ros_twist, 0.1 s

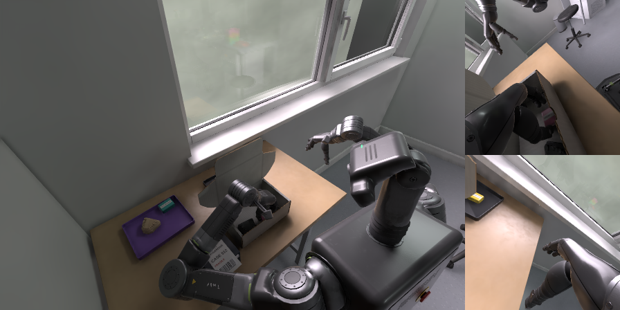R 470 -267 131, 0 0 -100, 100 0 0, 96, tips 15 -12 123, 21 106 124, 4 106 125, -13 107 122, -28 104 102. L 373 77 45, 0 0 -100, -18 98 0, 47, tips 15 -16 124, 23 -78 125, 6 -78 125, -10 -40 64, -21 -39 59. Base. Camera -28 399 774, 69 -33 -64, -47 -88 -5

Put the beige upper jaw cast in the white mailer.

right_twist: {linear: {x: 0.000, y: -0.005, z: -0.001}, angular: {x: 0.00, y: 0.00, z: 0.00}}
right_gripper: {position: 0.096}
right_thumb: {thumb_x: 0.000, thumb_y: 0.000, thumb_z: 0.000}
right_index: {index_x: 0.000, index_y: 0.000, index_z: 0.000}
right_middle: {middle_x: 0.000, middle_y: 0.000, middle_z: 0.000}
right_ring: {ring_x: 0.000, ring_y: 0.000, ring_z: 0.000}
right_little: {little_x: 0.000, little_y: 0.000, little_z: 0.000}
left_twist: {linear: {x: 0.002, y: 0.157, z: 0.171}, angular: {x: 0.00, y: 0.00, z: -0.05}}
left_gripper: {position: 0.049}
left_thumb: {thumb_x: 0.000, thumb_y: 0.015, thumb_z: 0.000}
left_index: {index_x: 0.000, index_y: -0.014, index_z: 0.000}
left_middle: {middle_x: 0.000, middle_y: 0.000, middle_z: 0.000}
left_ring: {ring_x: 0.000, ring_y: 0.000, ring_z: 0.000}
left_little: {little_x: 0.000, little_y: 0.000, little_z: 0.000}
cmd_vel: {linear: {x: 0.000, y: 0.000}, angular: {z: 0.00}}
